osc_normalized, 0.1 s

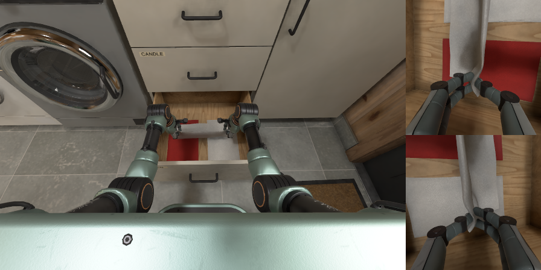R 581 -126 236, 23 17 -96, 97 -2 23, 0, tips 0 -8 144, 12 7 146, -12 7 145. L 576 127 236, 23 -16 -96, -97 -5 -22, 0, tips 0 9 145, 12 -7 146, -12 -5 147. Base. Head 0 60. Camera 119 0 996, 50 0 -87, 0 -100 0

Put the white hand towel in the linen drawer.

[-0.043, -0.002, -0.047, -0.006, 0.019, 0.007, 0.99, 0.000, 0.000, 0.000, 0.000, 0.000, 0.000, 0.000, 0.000, 0.000, -0.040, 0.000, -0.047, -0.005, 0.017, -0.005, 1.00, 0.000, 0.000, 0.000, 0.000, 0.000, 0.000, 0.000, 0.000, 0.000, 0.000, 0.000, 0.000, 0.000, 0.000]
